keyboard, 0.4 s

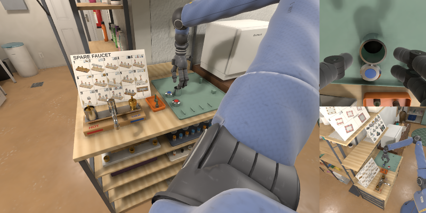R 113 427 803, -1 100 -1, 38 0 -93, 60, tips 0 -42 177, 15 41 178, -15 40 178. Base. Head -56 37. Camera 520, 0 61 79, 100 0 0

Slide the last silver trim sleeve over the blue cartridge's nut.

> d1 f3 w1
